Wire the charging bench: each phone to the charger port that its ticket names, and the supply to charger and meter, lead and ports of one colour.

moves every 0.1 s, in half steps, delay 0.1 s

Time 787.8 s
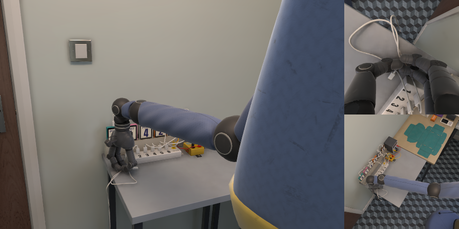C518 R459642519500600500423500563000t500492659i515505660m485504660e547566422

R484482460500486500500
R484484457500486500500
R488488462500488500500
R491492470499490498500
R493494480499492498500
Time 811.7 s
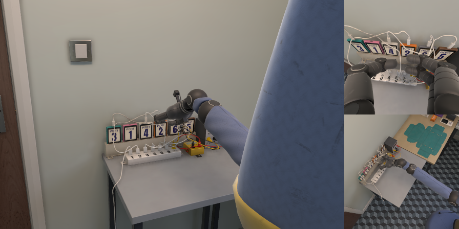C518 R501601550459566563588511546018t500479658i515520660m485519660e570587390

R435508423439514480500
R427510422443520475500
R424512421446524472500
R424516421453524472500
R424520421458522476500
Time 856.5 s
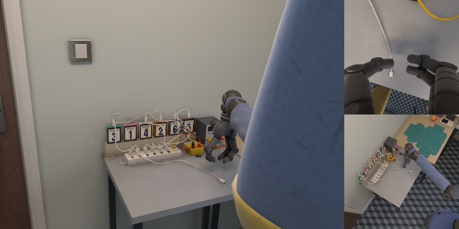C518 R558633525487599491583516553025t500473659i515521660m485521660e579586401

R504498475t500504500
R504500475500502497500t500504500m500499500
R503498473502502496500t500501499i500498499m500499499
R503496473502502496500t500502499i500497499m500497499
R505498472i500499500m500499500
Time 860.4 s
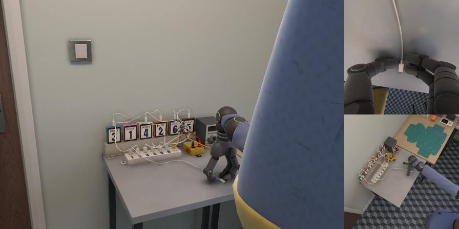C518 R557643507500600500586500552018t500479659i515519660m485519660e596593383

hold
R500500497
R500504497
R500506497t500501500
R500508497
Rt500505500i500496500m500496500
Rm500496501
R499508496i500496501
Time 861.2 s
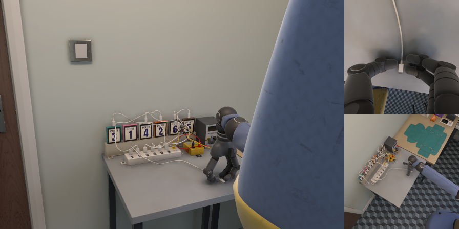C518 R557644507500600501586500552014t500481658i515518659m485518659e596593383

R499508496t500503501i500496501m500496501
Rt500499501i500500501m500500501
Rt500501499i500498500m500498500
Rt500504497i500496498m500496498
Rt500507496i500494497m500494497
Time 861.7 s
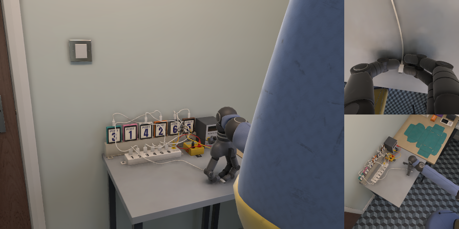C518 R557644508500600501586500552008t500484657i515514659m485515659e596593383

R498508494t500507497m500494498
Ri500496499
R499508496i500496499
Rm500493499
Rt500506498
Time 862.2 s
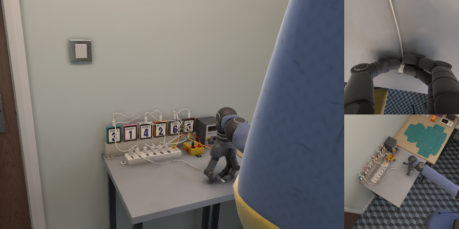C518 R557644508500600501586500552004t500486656i515511658m485514658e596593383

hold
hold
hold
hold
hold
R499510496
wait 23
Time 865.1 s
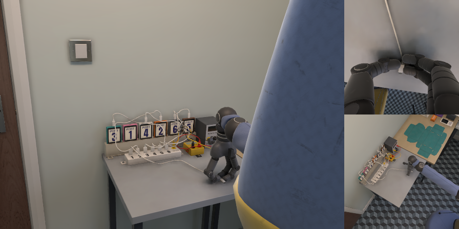C518 R557644508500600500586500552004t500486656i515510658m485514658e596593383

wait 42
R499504496
R497498495503500500500
R492482496507500503500t500507497i500496499m500492498
R487464495512500506500
R476448497519498509500t500508496i500495498m500491496
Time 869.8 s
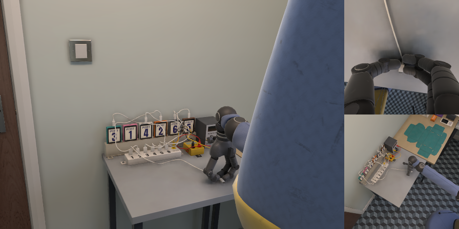C518 R555639507497600506586499552003t500487657i515510658m485514660e596593380

R464440498524496513500m500491496
R452442502528494515500
R443448503529492516500
R436454506529492516500i500495498
R431458507530492518500m500490496
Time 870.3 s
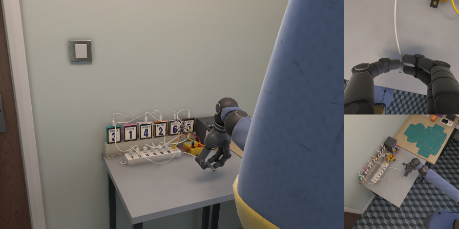C518 R541626509483594529582497557003t500487658i515510658m485514660e590594369

R430460508532494517500
R431460507532494517500
R433458506533496516500e474498457
R430460505532498514500e488498462
R433462509532500514500e499500471
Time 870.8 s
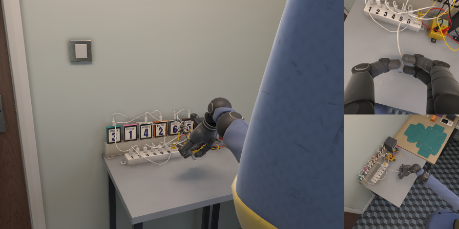C518 R524617512471581550581493559002t500487658i515509659m485514660e582594358

R429462514533500516500
R430466515535502514500e512502486
R428466517535504514500e540506504
R432466519535506514500e531504510
R431468520533506516500e500500503
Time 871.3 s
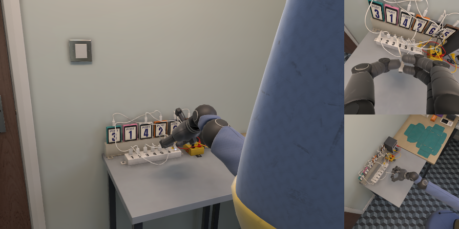C518 R506607518464560572583486554002t500487658i515509659m485514660e587594356

R428468519533506516500
R428468519533506516500
R430470523532506517500
R432474529529504516500
R438478537528504515500
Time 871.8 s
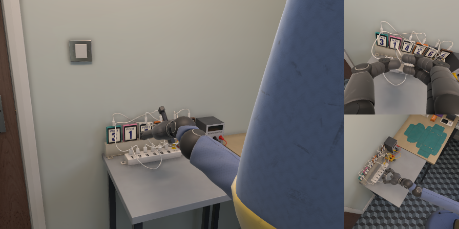C518 R487599525461533586588485545002t500487658i515509659m485514660e578593357

R442482546524504513500
R444488552518504512500
R447490560514502510500
R452494564511500509500
R456498566507500507500
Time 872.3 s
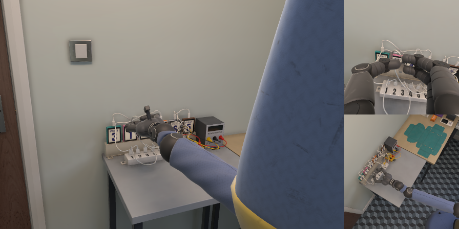C518 R473596540461515591590487541002t500487658i515509659m485514660e568590369

R458498569505500504500e468480579
R460498568502498503500
R466500563
R472504554497498500500
R477504541497498500500
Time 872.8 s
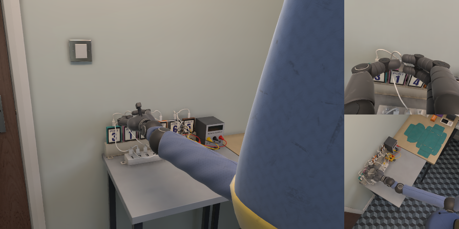C518 R463597558460512591590488541002t500487658i515509659m485514660e560585387

R483502532
R490504520501500502500
R494500509503500500500
R498500501
hold
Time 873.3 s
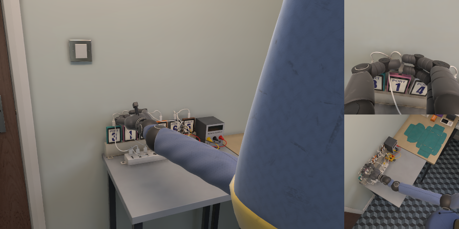C518 R461599563460511591590488541002t500487658i515509659m485514660e557583393

hold
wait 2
R500500497497500500500
R499502498494502499500
R500502500494504499500
R499502498494504499500
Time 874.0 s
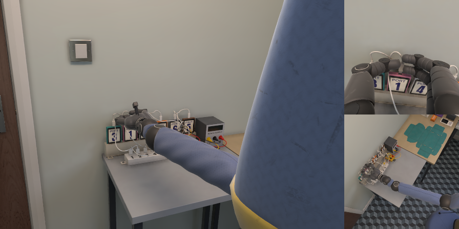C518 R460600563461514591591489541002t500487658i515509659m485514660e556582393

hold
hold
hold
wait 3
R502496499
hold
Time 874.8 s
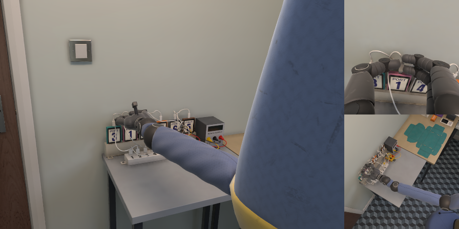C518 R461600564462515591591490540002t500487658i515509659m485514660e555582393

hold
R500498497
hold
R500500497
R500500497
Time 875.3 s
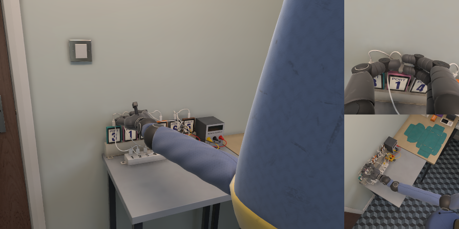C518 R461601564462515591591490540002t500487658i515509659m485514660e555582393

R500500497
R499500498t500509495i500496498m500490495
R499502498
R500496497
hold
